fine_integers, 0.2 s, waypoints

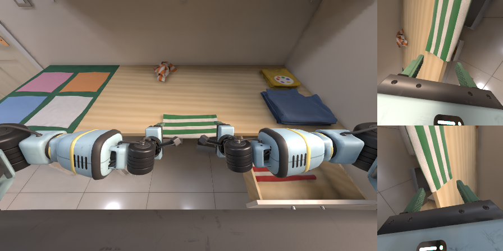R 505 -121 856, 79 7 -61, 61 0 79, 79. L 497 112 855, 78 -7 -62, -62 0 -78, 78. Base. Head 0 52. Camera 190 0 1303, 62 0 -78, 0 -100 0
50489,-12072,85566,16645,17265,8919,7874,49710,11241,85514,-16744,17310,-8830,7824,0,0,0,-4,8992

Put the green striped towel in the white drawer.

50063,-11964,84627,16367,16969,9122,7874,49281,11050,84670,-16368,17105,-9169,8124,-3,0,0,-6,8993
